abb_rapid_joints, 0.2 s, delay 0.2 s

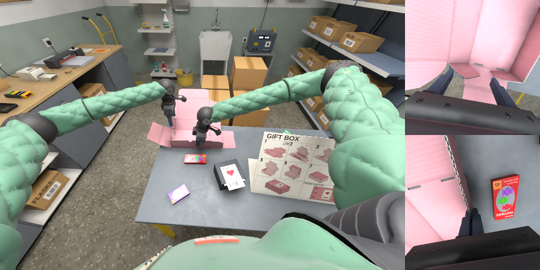R joints 90 44 -115 120 -104 57 3, 638 -111 53, 6 20 -98, -97 25 -1, 3. L joints 77 26 -87 91 78 -87 -40, 815 10 108, 0 0 -100, -97 25 0, 84. Torso joints 715. Base. Head -13 47. Camera 142 -20 673, 66 -16 -74, -23 -97 0
T_ROB_R: MoveAbsJ [90.4,44.2,-114.9,119.6,-104.1,56.5,2.8], vmax, fine, tool0;
T_ROB_R: g_MoveTo 2.8;
T_ROB_L: MoveAbsJ [77.4,26.0,-87.5,90.9,78.3,-87.2,-39.5], vmax, fine, tool0;
T_ROB_L: g_MoveTo 83.7;
Set_torso [715.1];
Set_base [0.0,0.0,0.0];
Set_head [-13.4,47.0];

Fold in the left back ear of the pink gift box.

T_ROB_R: MoveAbsJ [90.3,44.2,-114.9,119.4,-103.7,56.4,2.3], vmax, fine, tool0;
T_ROB_R: g_MoveTo 0.5;
T_ROB_L: MoveAbsJ [75.6,26.5,-88.1,92.0,76.5,-85.9,-38.8], vmax, fine, tool0;
Set_base [0.0,0.1,0.0];
